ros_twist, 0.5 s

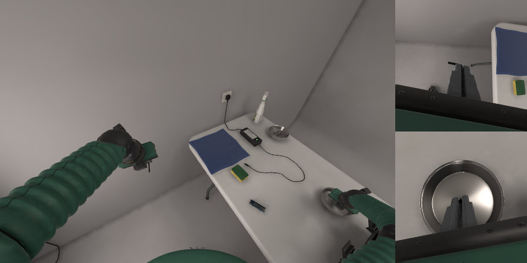R 443 -751 776, 29 -41 -87, -82 -57 0, 7. L 460 190 1138, 47 4 -88, 31 -94 12, 3. Base. Head 0 44. Camera 114 -3 1626, 72 0 -70, 0 -100 0

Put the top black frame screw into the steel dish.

right_twist: {linear: {x: -0.001, y: -0.001, z: -0.002}, angular: {x: 0.00, y: 0.00, z: -0.02}}
right_gripper: {position: 0.023}
left_twist: {linear: {x: 0.000, y: 0.001, z: 0.000}, angular: {x: 0.00, y: 0.00, z: 0.00}}
left_gripper: {position: 0.000}
cmd_vel: {linear: {x: 0.000, y: 0.000}, angular: {z: 0.000}}
head: {pan: 0.00, tilt: 0.00}
